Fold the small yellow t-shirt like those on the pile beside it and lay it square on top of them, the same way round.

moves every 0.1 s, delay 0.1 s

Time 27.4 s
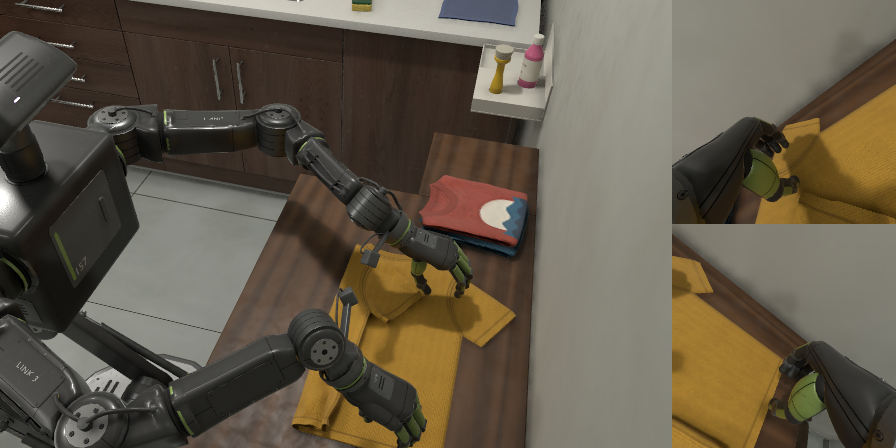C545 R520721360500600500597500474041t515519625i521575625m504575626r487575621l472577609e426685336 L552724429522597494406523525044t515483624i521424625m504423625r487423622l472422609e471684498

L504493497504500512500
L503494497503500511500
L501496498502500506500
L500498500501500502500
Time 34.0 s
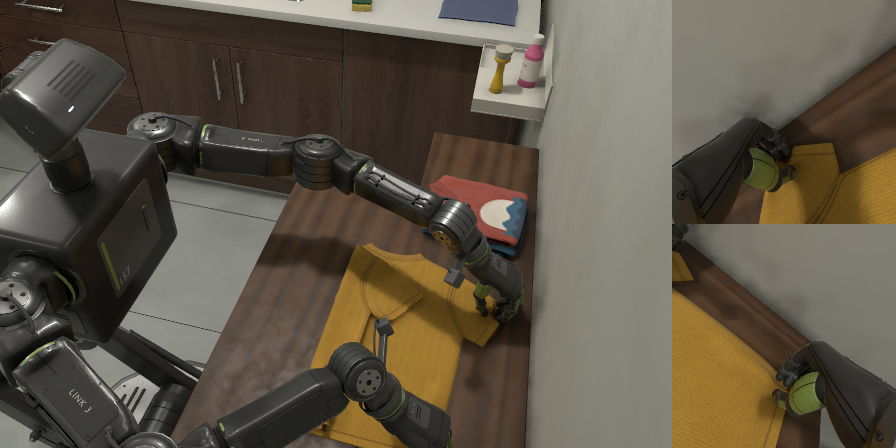C545 R534735356501600500597500474008t515534624i521558626m504556626r487558622l472560609e442692326 L575733422501600499404501526010t515466624i521439625m504442626r487444622l472440609e491687478

R495502502t500505500i500494500m500494500r500495500l500495500 L495503503t500495500i500505500m500505500r500506499l500505500
R496502501t500504500i500494499m500494499r500495500l500495500 L495503502t500496500i500505500m500505500r500506500l500505500
R497502501t500505500i500493499m500494499r500495500l500495500 Lt500495500i500505500m500506500l500505500
Rt500506500r500495500l500495500 Lt500494500i500505500m500506500l501506500
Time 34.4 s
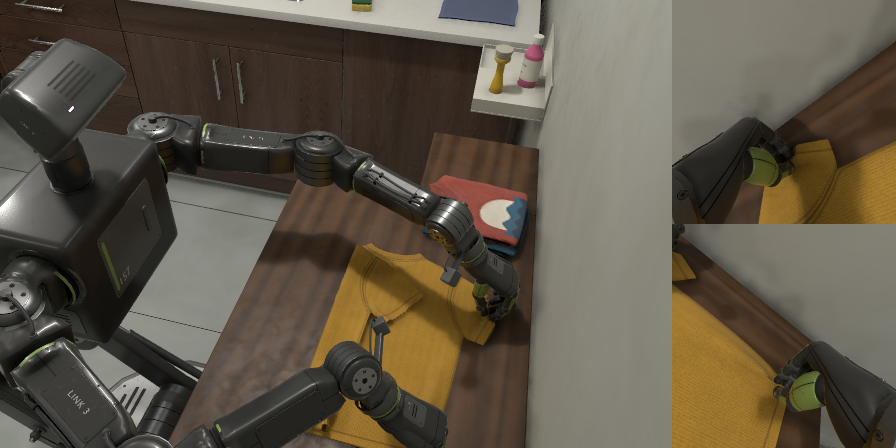C545 R533735357501600500597499474000t515538625i521553626m504551626r487552622l472554609e442693325 L573733422501600499403501526000t515460625i521445625m504447626r487451622l472446609e491687480

Rt501509497m501496498r500496500l500496500 Lt500493500i500506500m500506500
R498502500500500501500t503527488i498484493m501490495 Lt500495499i500507499m500502499
Rt505542476i497475488m502485492 Lt501488496m501505498
Rt506546472i497473486m502484491 L498504502t503469487i498517493m501510495
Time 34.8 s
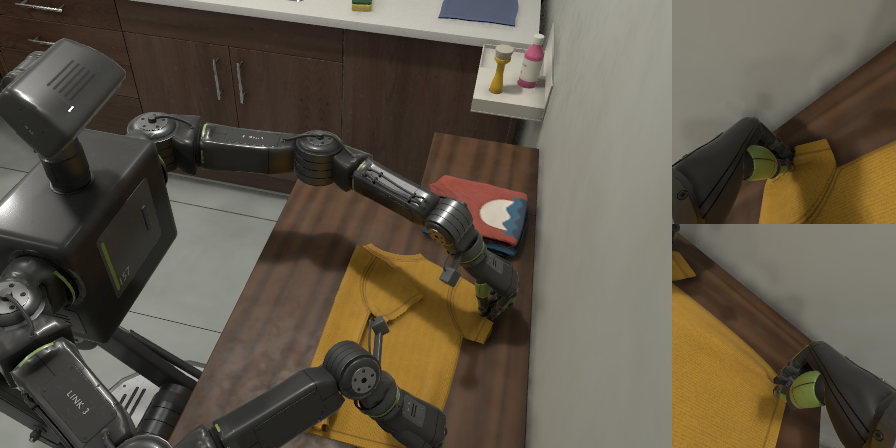C545 R532735357500600500597500474000t515540625i521552626m503549626r487547622l472549609e442693325 L573733422501600499404501526000t515460626i521449626m503450627r487452622l473451609e491687479

Ri497473486 Lt506454475i497525488m502515492
Lt506452471i496525487m502516491
Ri497472485 Li494521488
Li496523487
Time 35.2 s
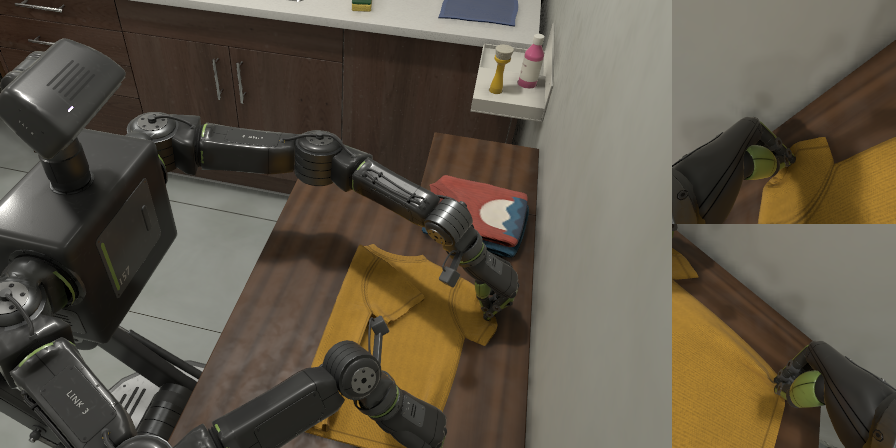C545 R532735357500600500597500474000t515542624i521552626m504550627r487547622l472549609e442692325 L573733422500600500404501526000t513450623i522453625m503451626r487453622l473452609e491687480

hold
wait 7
R499497501500500499500 L498493502500500500500
R498492501 L497483502500500499500
R498489501499500498500 L496477502500500498500t509460474
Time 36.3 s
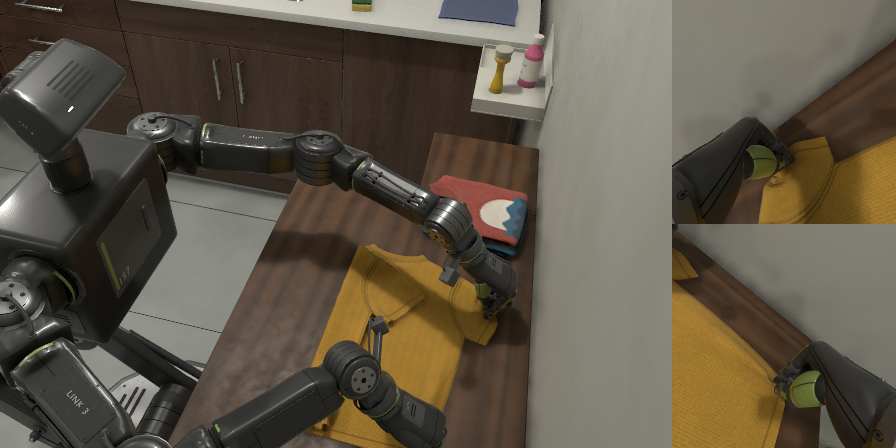C545 R532734357501600500597499474000t515542624i521552626m504550627r487547622l472549609e441692325 L573731422501600500404501526000t513449623i521453625m503451626r487452622l473452609e491685481

R497488501 L493477503499500498500
R496489501499500498500 L491478503499500498500e501489512
R496490502500500498500 L490481504500500498500
R496491502500500498500 L488482503500500498500
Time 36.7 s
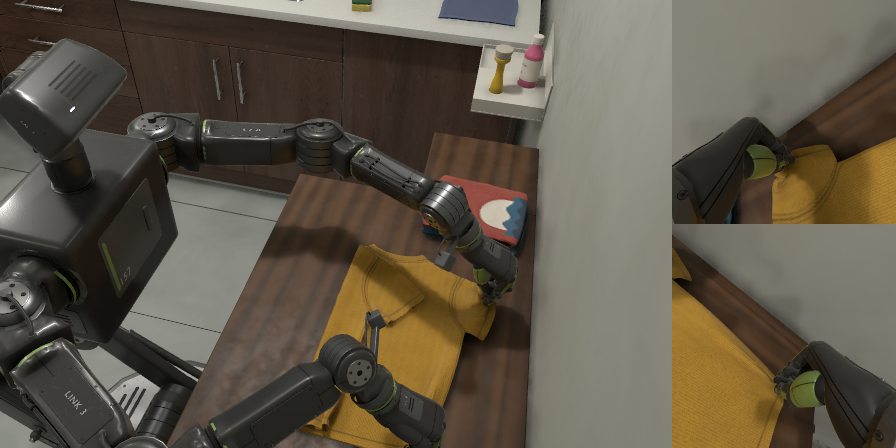C545 R531730357504600499597496474000t515542624i521552626m504550627r487547622l472549609e440690323 L570722423504600499404504526000t513449623i521453625m503451626r487453622l473452609e492681487

R495492501499500498500 L487483503499500498500
R495492501499500498500 L486484505
R495492501500500498500 L484485505499500499500
R494493502500500498500 L483486505500500498500
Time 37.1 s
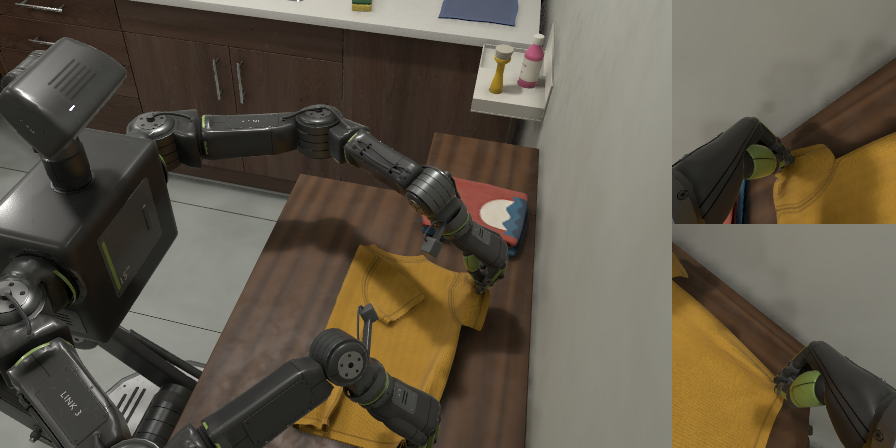C545 R530727357506600498596493474000t515542624i521552626m504550627r487547622l472549609e439689322 L565716425506600498404507526000t513449623i521453625m503451626r487453622l473452609e491679494

R493494502499500498500 L482487505500500498500
R493494502499500498500 L481488506
R493495502 L480489506499500499500e496493516
R493495502500500498500 L479491506499500498500
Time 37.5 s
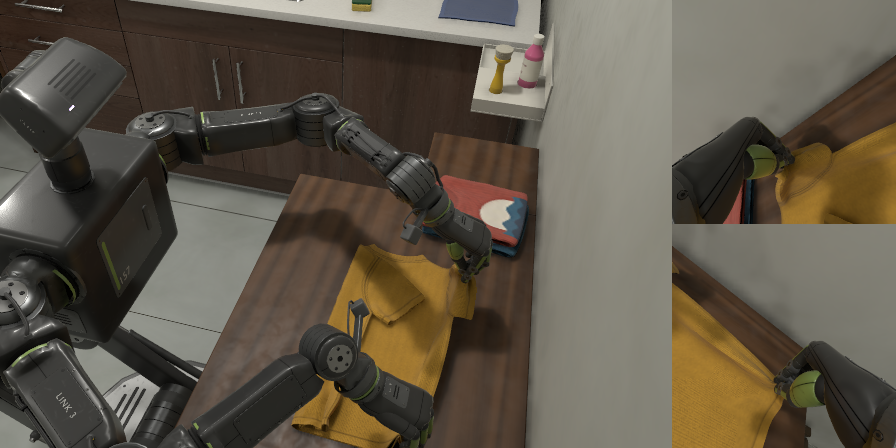C545 R528725358509600497596490474000t515542624i521552626m504550627r487547622l472549609e437689320 L557710427509600498404509526000t513449623i521453625m503451626r487453622l473452609e489676502

R493496502500500498500 L478493506
R493496502499500498500 L478494506500500499500
R493498502 L480496506500500498500
R495499501500500499500 L488498504
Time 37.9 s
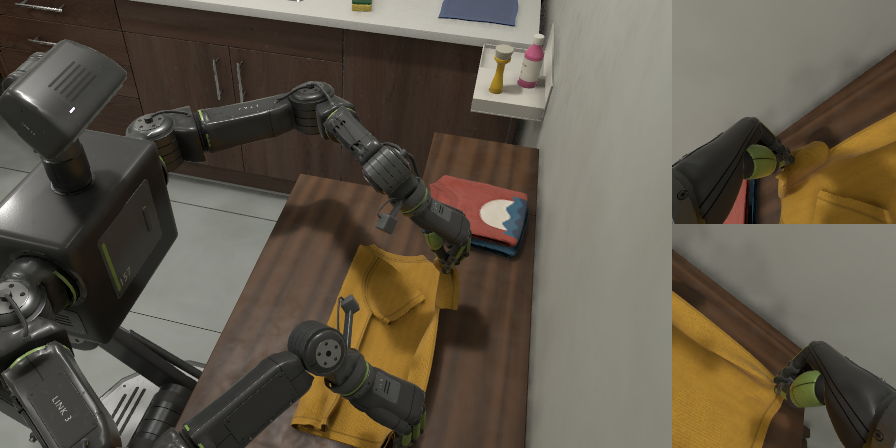C545 R525723359512599496596487474000t515542624i521552626m504550627r487547622l472549609e436689319 L548708430512599497404512526000t513449623i521453625m503451626r487453622l473452609e488676509

L495498501
R500499500 L499499500
hold
hold
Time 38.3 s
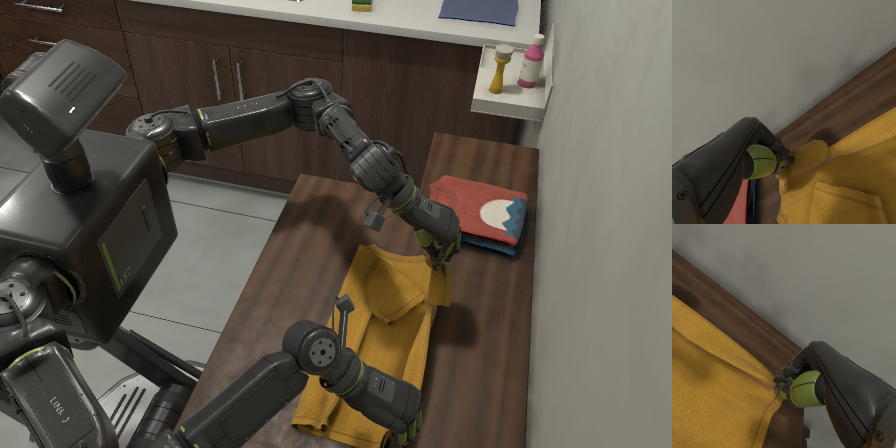C545 R525723359513599497596487474000t515542624i521552626m504550627r487547622l472549609e435690318 L547708431513599497404513526000t513449623i521453625m503451626r487453622l473452609e487676509

hold
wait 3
R498499500 L497499501
R496499501500500499500 L490499503499500499500
R494499502 L483499505
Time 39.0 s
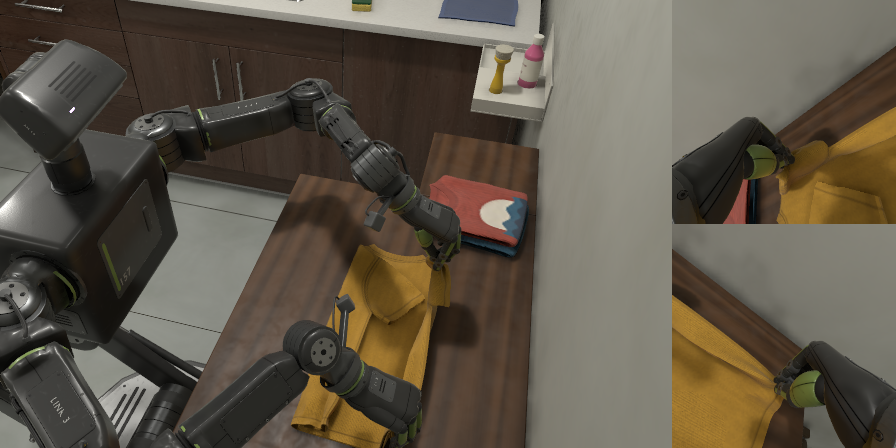C545 R524723359513599497596487474000t515542624i521552626m504550627r487547622l472549609e435690318 L546708431513599497404513526000t513449623i521453625m503451626r487453622l473452609e487676511

R492499502499500498500 L480500506499500498500
R492499502 L479501506
R493500502499500498500 L479503506500500498500
R494501502500500498500 L480505506500500498500
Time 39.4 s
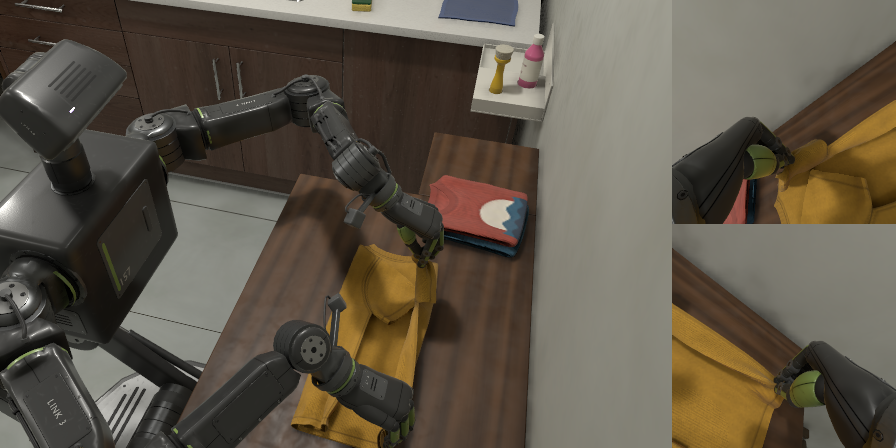C545 R522723360515599496595484474000t515542624i521552626m504550627r487547622l472549609e433690317 L537708433515599496405516525000t513449623i521453625m503451626r487453622l473452609e485677516

R494502502500500498500 L481507505
R494502501 L482508505500500499500e496501509
R494503501499500498500 L483509505499500498500
R494503501 L484510505499500498500
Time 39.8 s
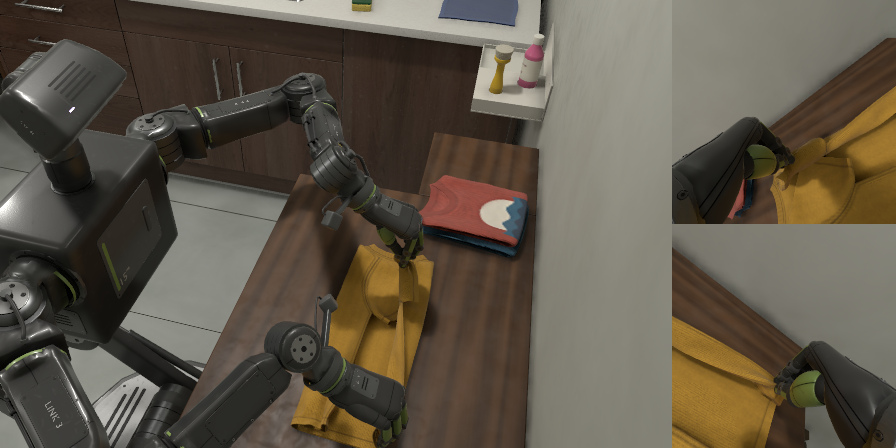C545 R519724360518598495595481474000t515542624i521552626m504550627r487547622l472549609e432691316 L530712435518598495405519525000t513449623i521453625m503451626r487453622l473452609e483678521

R494504502500500498500 L485512504500500499500
R495504501500500498500 L487512504500500499500
R496505501499500498500 L488513503500501498500
R496505501 L489514503500501498500
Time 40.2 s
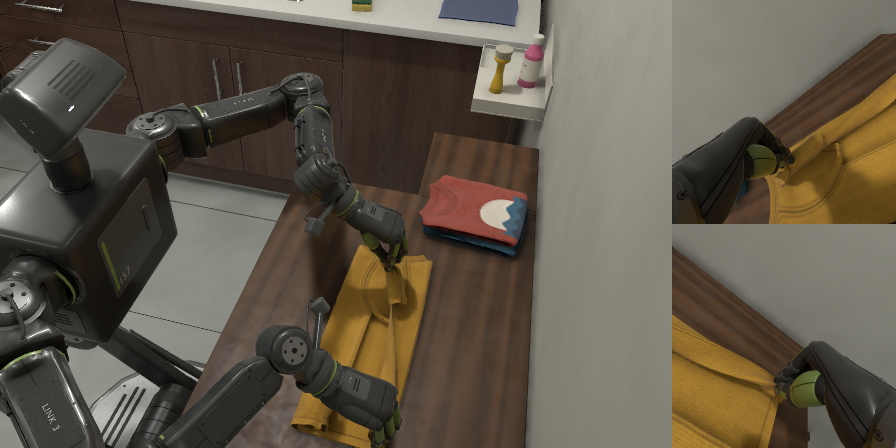C545 R518727361521598494594478475000t515542624i521552626m504550627r487547622l472549609e430693315 L524718437521598494406521525000t513449623i521453625m503451626r487453622l473452609e481682524

R496505501500500498500 L491515502499500498500
R497505501500500498500 L493515502
R498505500499500498500 L495516501500500498500
R498505500499500498500 L497515501
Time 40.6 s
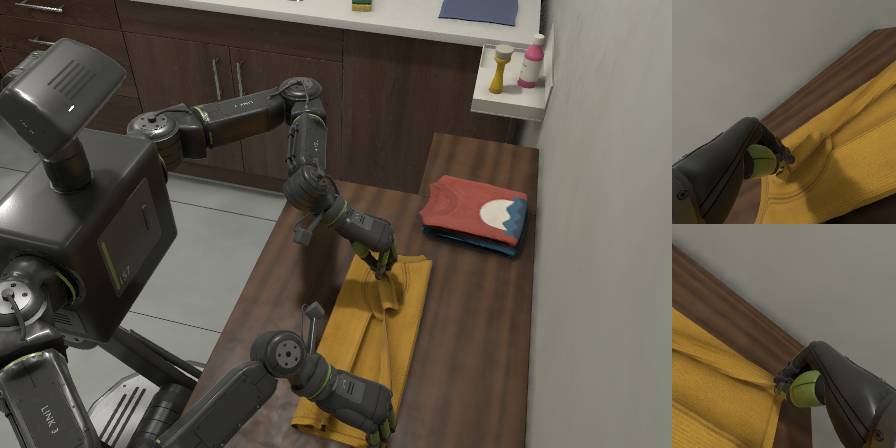C545 R517729361523597494594476475000t515542624i521552626m504550627r487547622l472549609e429694314 L521724438523597494406524525000t513449623i521453625m503451626r487453622l473452609e480686525

L497509500500500499500
R499500501
L499499500
hold
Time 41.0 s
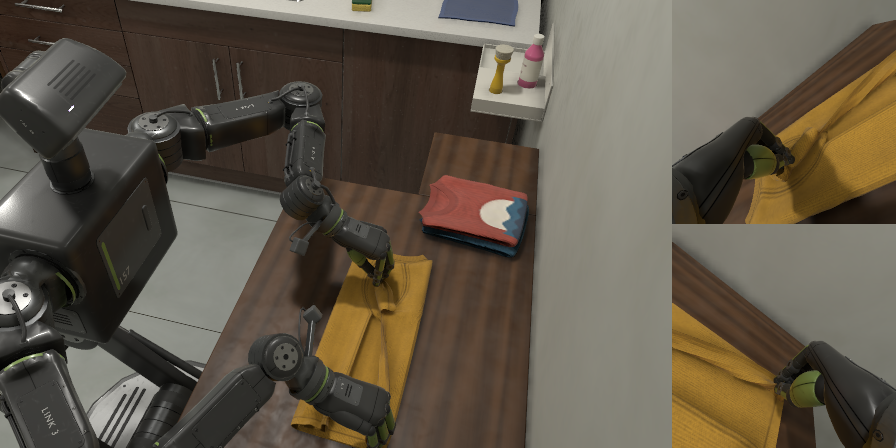C545 R516731361525597493593474475000t515542624i521552626m504550627r487547622l472549609e429695314 L520728438525597494407526525000t513449623i521453625m503451626r487453622l473452609e480687525

hold
hold
L500499500
hold
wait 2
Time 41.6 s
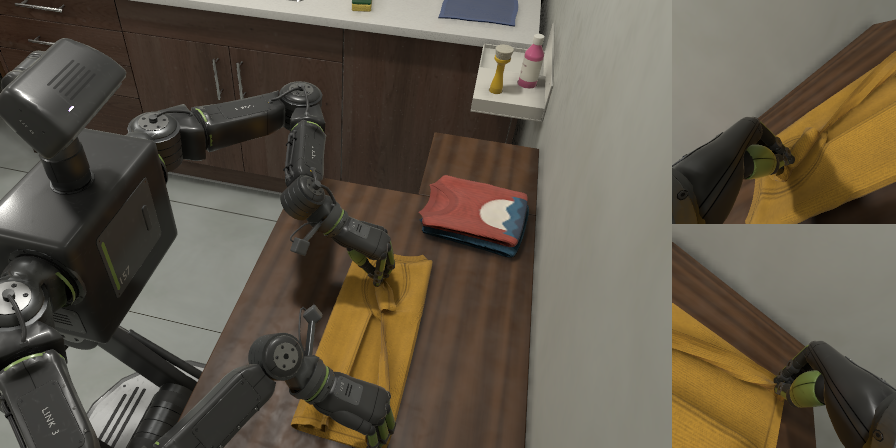C545 R516731361525597493593474475000t515542624i521552626m504550627r487547622l472549609e429695314 L521728438525597494407526525000t513449623i521453625m503451626r487453622l473452609e480687525

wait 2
Rt506538477i497476488m501488492r500502500l500502500 Lt507466479i497518490m502511493r500497501l498496501
R499499500501500501500t503516491i499496497m500503497r499512501l498510501 L499498500500500501500t504494496i500496500m500492500r499484502l496485503
R499499500501500502500t500487500i499514500m499518499r499522501l499521501 L500498500500500502500t502530503i502472502m499469502r498467501l498470502
R499498500500500502500t499475501i499520500m499521499r499523500l500522500 L500498500500500502500t502542503i500466502m499466500r500469500l500468499
R499498500500500502500t500471501i499521498m500517499r501513499 Lt504543503i499468501m501472498r502481498l502478498
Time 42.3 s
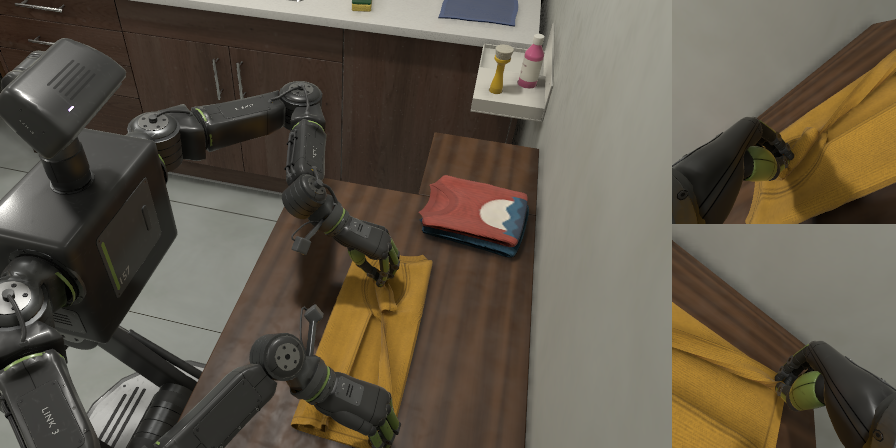C545 R516731361523597494594477475015t515534624i521564626m504565625r486567622l471567610e429695314 L521728438522597494406523525027t515469626i523430627m502425628r486424624l470424612e480687525

Rt500484501i500512499m500510500r501508499l501509499 L499498500501500501500t500525498i498482498m502487497r502489498l501487497
R498499500501500501500t500496500i500503499l501505499 L499498500501500502500t499511499r501493499l502493498
R498499500501500502500 L500498500t499504499m500499500l502497499e501495499
R499498500501500503500 L500498500500500502500i500499500
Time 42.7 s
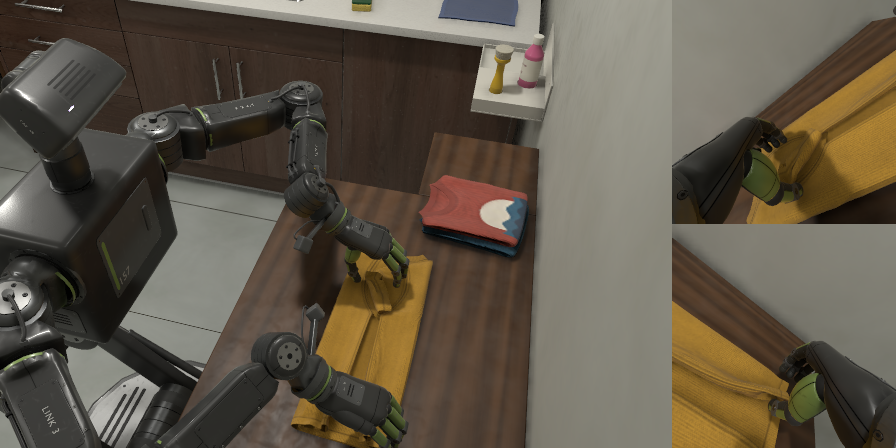C545 R516731361520598495594479475041t515518624i521575625m504575625r487574622l472577609e429694314 L521728438520598495406521526066t515494624i521413625m504412625r488413622l473412610e481686524

R500497501501500503500 L500497500501500504500
R500497500501500503500 L500497499501500504500
R500497500501500504500 L501497499501500503500
R500497500501500504500 L501497500501500504500
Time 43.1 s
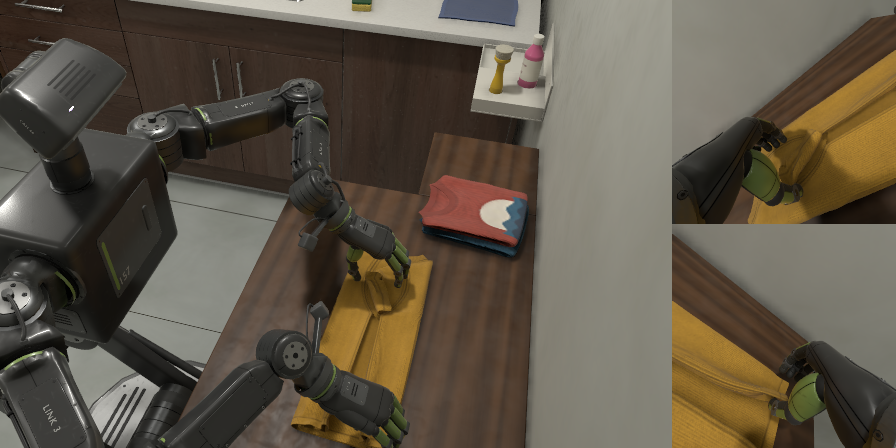C545 R516730361515599496595485474041t515519624i521574625m504575625r487575622l472577609e431693315 L521727438515599496405515526066t515494624i521412625m504413625r488412622l472410609e481684523

R499498500501500503500 L501496500501500504500
R499498500501500503500 L501497500501500503500
R500497500501500504500 L500497500501500503500
R500497500501500504500 L500497500501500504500
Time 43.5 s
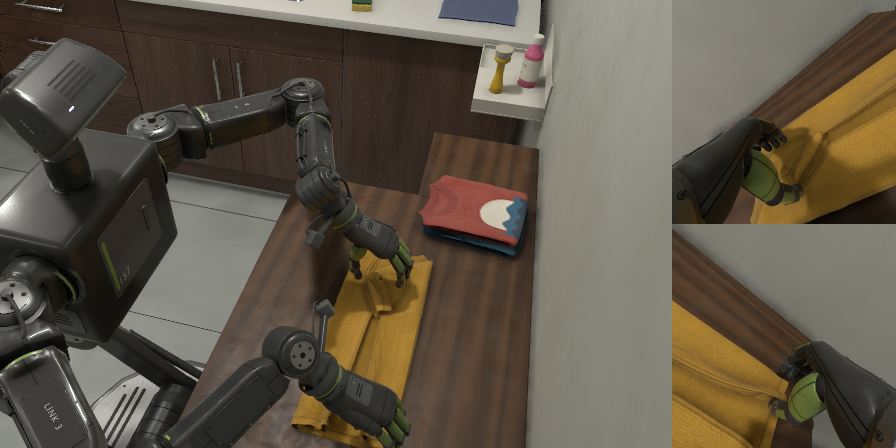C545 R516729361509600498596491474041t515519624i521574625m504575625r487575622l472577609e432692316 L522726438509600498404510526066t515494624i521412625m504413625r488412622l472410609e482683522

R500498500500500504500 L501497499501500504500
R499498500500500504500 L501497499501500504500
R499498500501500503500 L500497500501500503500
R500497500501500503500 L500497500501500503500
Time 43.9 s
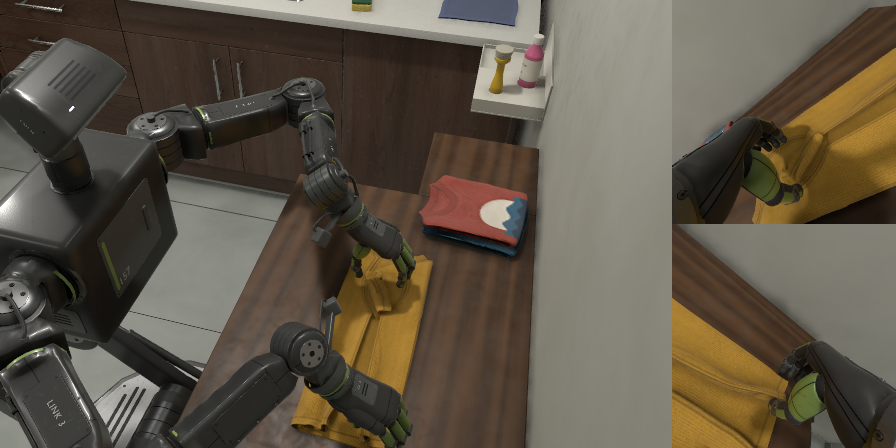C545 R516729361503600499596496474041t515519624i521574625m504575625r487575622l472577609e433691317 L522725438503600499404503526066t515494624i521412625m504413625r488412622l472410609e483682521

R500497500501500504500 L501497500501500503500
hold
R499499500 L499498500500500501500
hold
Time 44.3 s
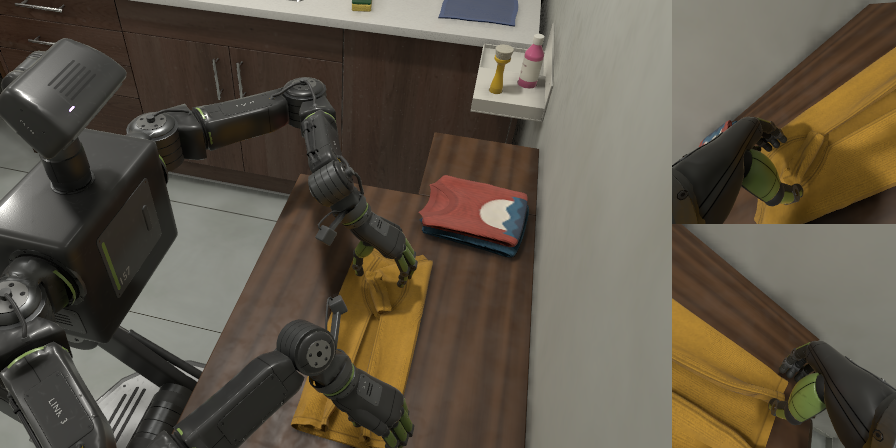C545 R516729361500600500597500474041t515519624i521574625m504575625r487575622l472577609e434690318 L522725438500600500404500526066t515494624i521412625m504413625r488412622l472410609e483682520

L499499500
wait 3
L499500501
hold
hold
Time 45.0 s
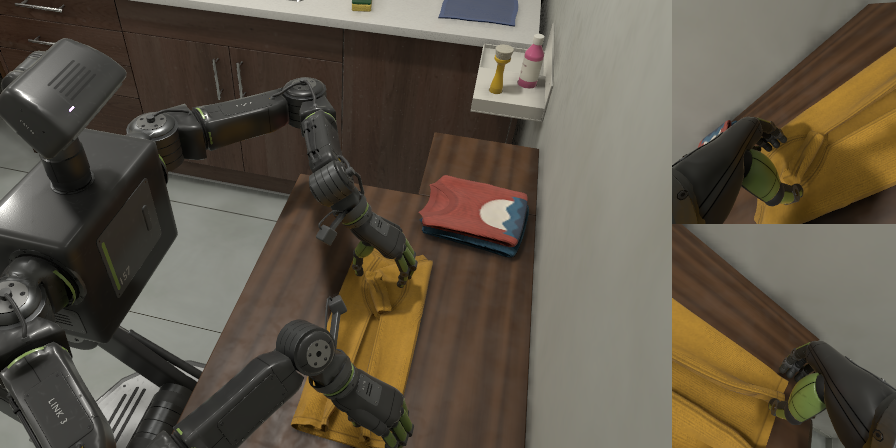C545 R516729361500600500597500474041t515519624i521574625m504575625r487575622l472577609e434690318 L522725438500600500404500526066t515494624i521412625m504413625r488412622l472410609e483682520

hold
R500499500501500503500 L500498495501497504500
R500499500502500507500 L502498490502493507500
R501499499503500509500 L503499488502492508500
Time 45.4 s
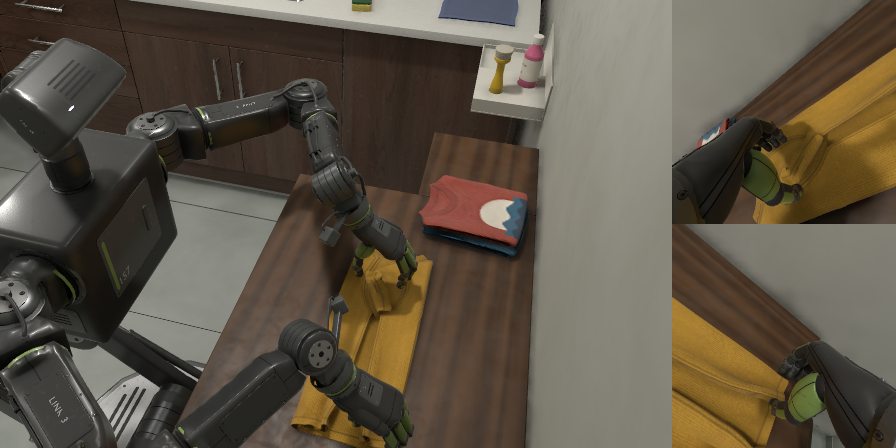C545 R516729361495600501596505474041t515519624i521574625m504575625r487575622l472577609e436689319 L523725436494600501403494521066t515494624i521412625m504413625r488412622l472410609e485681516

R501500499503500509500 L502499489501492509500
R501500500502500509500 L502498489501493509500
R500499501502500509500 L502499490502493509500
R499500500502500508500 L501501493501493509500
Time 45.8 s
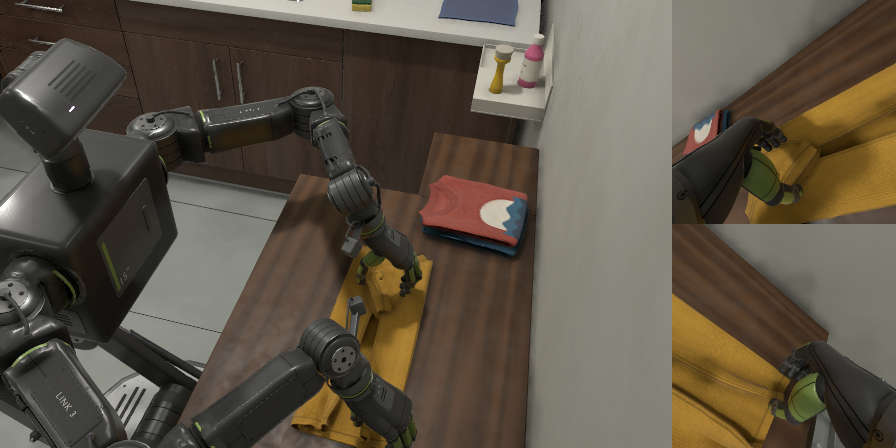C545 R516729361480598505595520474041t515519624i521574625m504575625r487575622l472577609e439688322 L523725431480598502403480510066t515494624i521412625m504413625r488412622l472410609e488680507

R499502500502500508500 L500502496500494508500
R499503501502500509500 L499503498501494508500
R498502501502500508500 L499503499501495508500
R496501501501500505500e504499504 L496502500500497505500e501498496
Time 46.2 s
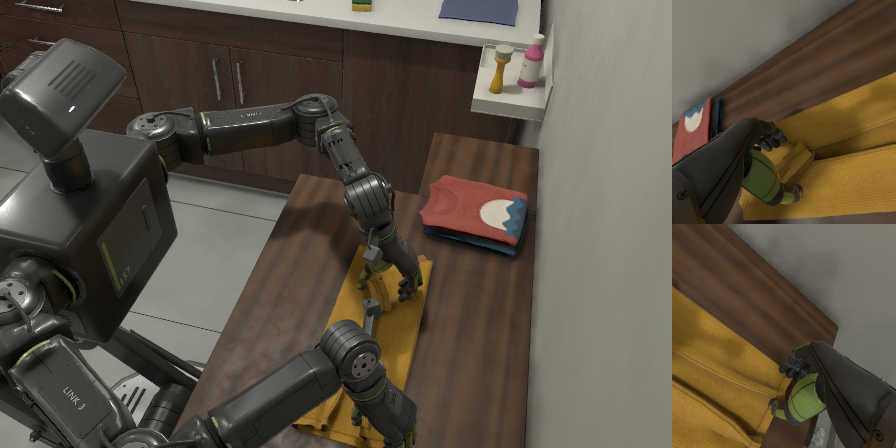C545 R516730362468594508591533475041t515519624i521574625m504575625r487575622l472577609e443687325 L523726429467594501406467501066t515494624i521412625m504413625r488412622l472410609e490681502

R494500501e501502501 L493500501
R493499502 L491498502
R493498502 L491499503500500500500
R493499502 L491500503
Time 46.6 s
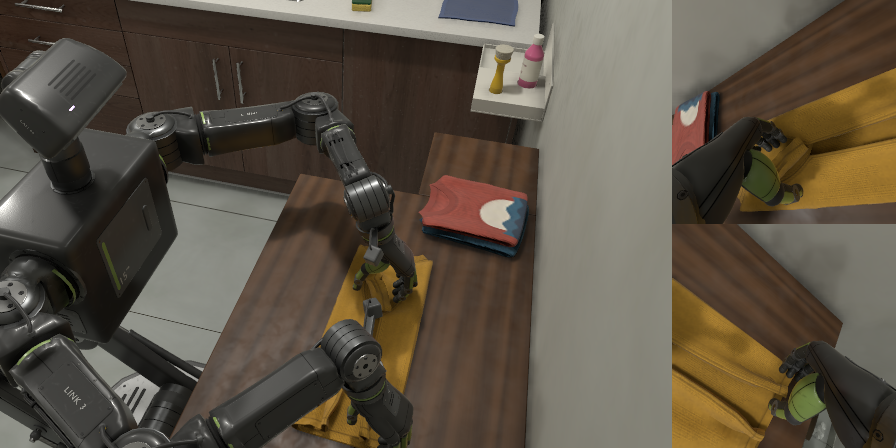C545 R513730362467594508591534475041t515519624i521574625m504575625r487575622l472577609e442688324 L520727430466594500406466500066t515494624i521412625m504413625r488412622l472410609e489680504

R493499502 L492499502
R493499502 L492499501
R493499502 L492499502
R493499502 L491499502
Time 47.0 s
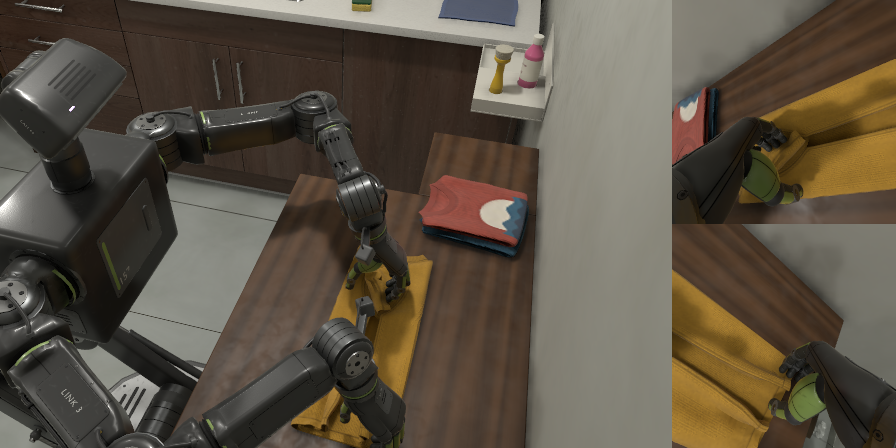C545 R511730363467594508591534475041t515519624i521574625m504575625r487575622l472577609e440688323 L517727431466594500406466500066t515494624i521412625m504413625r488412622l472410609e489680505

R494499502 L491499502
R494499502 L492499502
R493499502 L492498502
R493499501 L491498502
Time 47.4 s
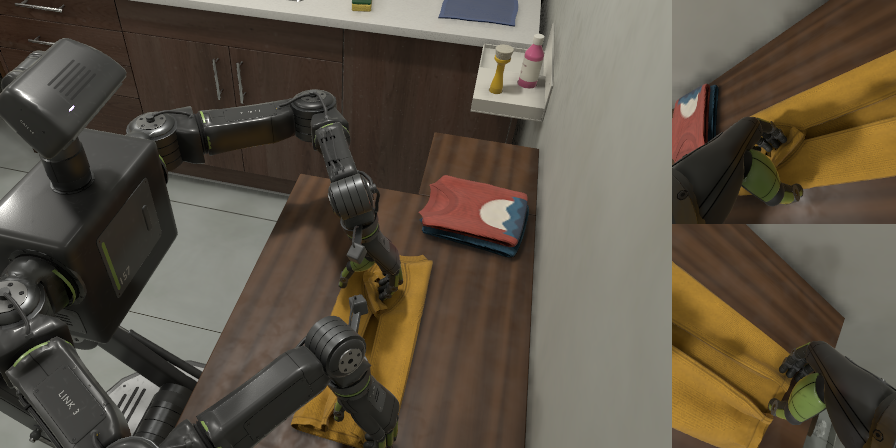C545 R508730364467594508591534475041t515519624i521574625m504575625r487575622l472577609e439688322 L513727431466594500406466500066t515494624i521412625m504413625r488412622l472410609e488680507

R493499502 L492499502
L495499502
L498499501
hold
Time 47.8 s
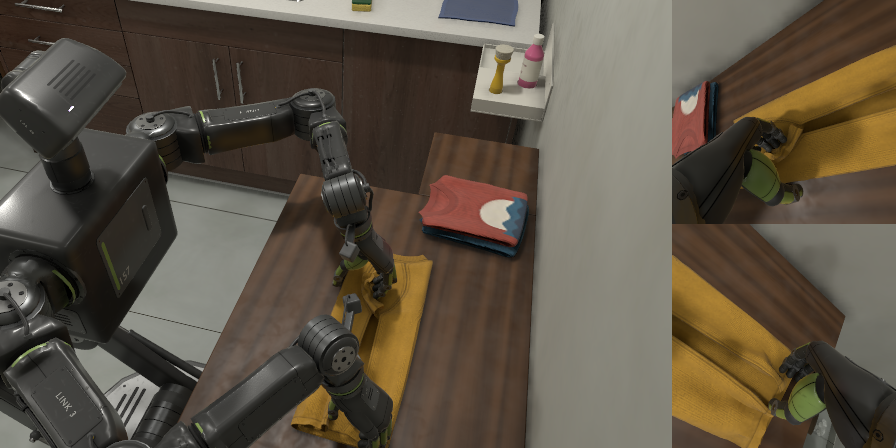C545 R507730364467594509591534475041t515519624i521574625m504575625r487575622l472577609e439688321 L511727432466594500406466500066t515494624i521412625m504413625r488412622l472410609e488680508

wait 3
R499498500 L498499500
R498496500500500498500 L496499501
R497494500500500497500 L493499502
R496494500499500496500 L491499502
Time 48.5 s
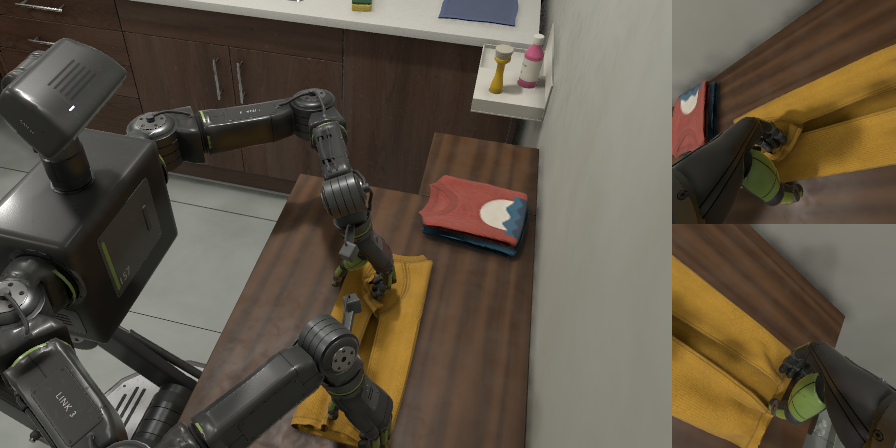C545 R506730364468594508591533475041t515519624i521574625m504575625r487575622l472577609e438688320 L511727432466594500406466500066t515494624i521412625m504413625r488412622l472410609e488680508

R496494500499500496500 L491499502
R497494500499500496500 L492499502
R497494499499500496500 L492499502
R497493499499500496500 L492499502
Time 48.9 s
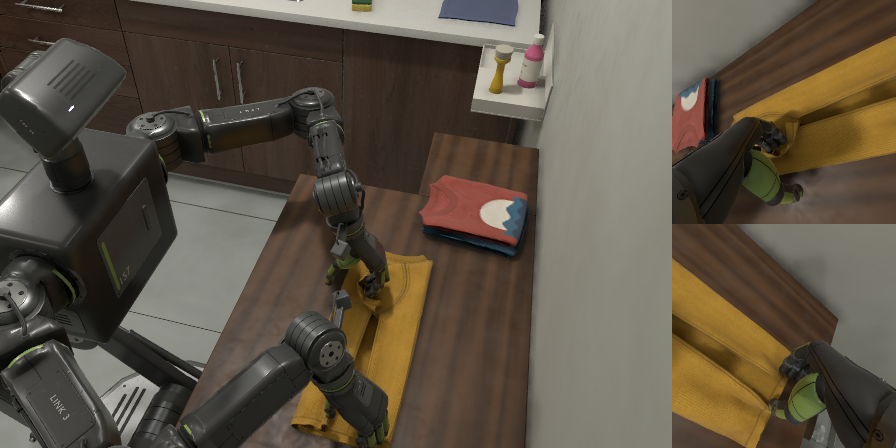C545 R505728364474596507593527475041t515519624i521574625m504575625r487575622l472577609e436688318 L507727433466594500406466500066t515494624i521412625m504413625r488412622l472410609e488681509

R497493498499500496500 L492499502
R497493498499500496500 L493499502
R497492498499500497500 L493499501
R497492498499500497500 L493499501
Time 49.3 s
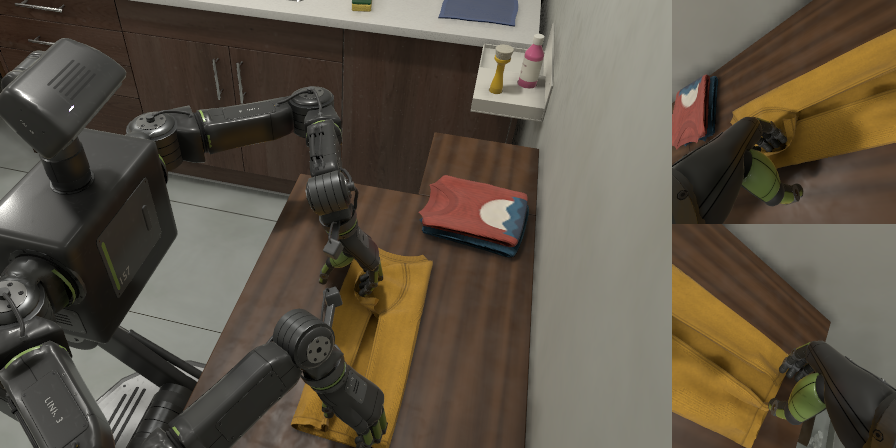C545 R505725363480598506594521475041t515519624i521574625m504575625r487575622l472577609e434687317 L504727433466594500406466500066t515494624i521412625m504413625r488412622l472410609e487681510

R497493498499500496500 L493500502
R497493498499500496500 L493500502
R497493498499500496500 L493499502
hold
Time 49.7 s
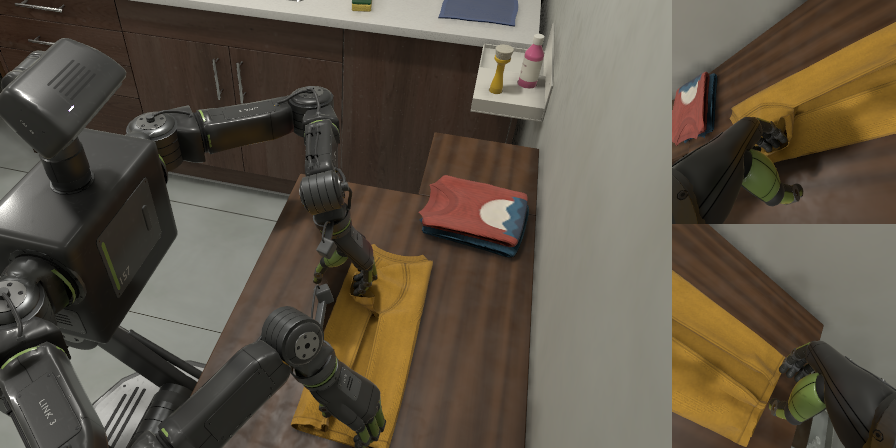C545 R504722361485599504595515474041t515519624i521574625m504575625r487575622l472577609e431686315 L501727434466594500406466500066t515494624i521412625m504413625r488412622l472410609e487681511

hold
R499499500
hold
hold
